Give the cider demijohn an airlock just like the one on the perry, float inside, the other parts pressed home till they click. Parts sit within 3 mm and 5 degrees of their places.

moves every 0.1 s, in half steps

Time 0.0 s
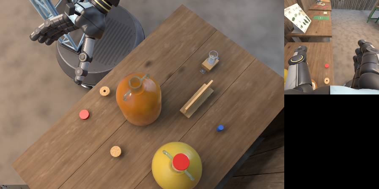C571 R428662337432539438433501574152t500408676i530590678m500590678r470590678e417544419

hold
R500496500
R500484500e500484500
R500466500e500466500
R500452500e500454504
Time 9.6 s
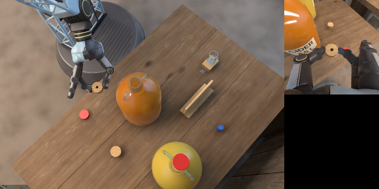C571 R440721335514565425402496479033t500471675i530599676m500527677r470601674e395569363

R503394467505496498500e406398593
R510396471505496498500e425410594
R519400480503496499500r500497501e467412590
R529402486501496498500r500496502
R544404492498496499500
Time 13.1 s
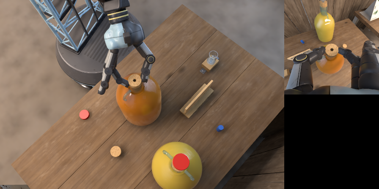C571 R480684326518562423403496474033t500471675i530606672m500528677r470595676e411541385

R500494500
hold
hold
Rt500523492m500465486
R498498499t500508498i500501500m500487497
Rt500499500m500500501
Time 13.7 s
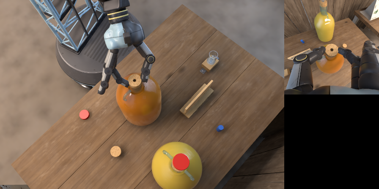C571 R480683326518562424403496474034t500470676i530606672m500528678r470595676e411540386

Rm500501500
Rt500500499i500500501
Rt500500499i500498502m500500499
R500500500t500498499i500499501m500502499
Rt500494500i500507495m500507500r500510495
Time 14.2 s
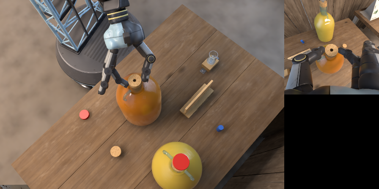C571 R480683326518562424403496474039t500467675i530604673m500530678r470595676e411540386

Rt500491500m500509500r500517491
Rt500494500i500514490m500506500r500521487
Rt500498500i500511492m500501500r500519487
R501494507i500509493r500511491
R504484517i500505496r500508493
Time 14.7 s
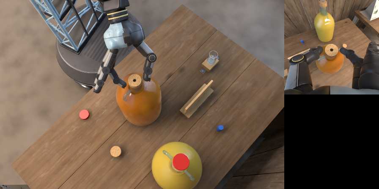C571 R480683326518562424403496474052t500461675i530617664m500537678r470620661e411540386

R512470535500498500500i500505496r500505496e504474532
R526462552501496498500
R545464564501494498500i500505496
R562474571500490500500i500505496
R576486572500486500500
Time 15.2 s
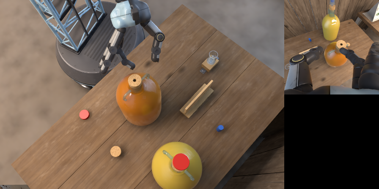C571 R489675340522562425405497470051t500461675i530622660m500536678r470625657e416532396

R580500568500486500500e544508494
R584514563499484497500
R586526555499484497500
R587536551501482498500
R587544546501480498500
